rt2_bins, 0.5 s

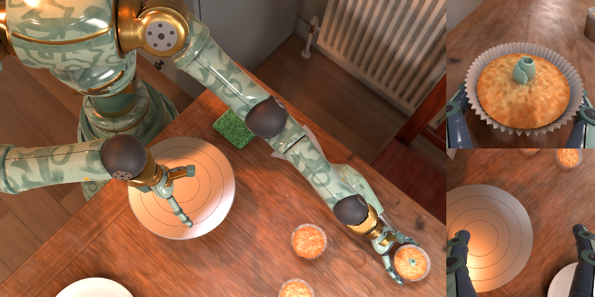R 363 205 220, 12 47 -87, 99 5 16, 83, tips 0 -50 96, 0 49 97. L 465 643 18, 61 71 -36, 76 -65 0, 64, tips 0 42 98, 0 -33 97. Camera 606 264 1046, -37 1 -93, 4 100 -1

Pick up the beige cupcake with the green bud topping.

0 128 128 128 128 128 128 0 128 128 128 128 128 128 128 128 128 128 128 128 148 128 119 127 128 128 128
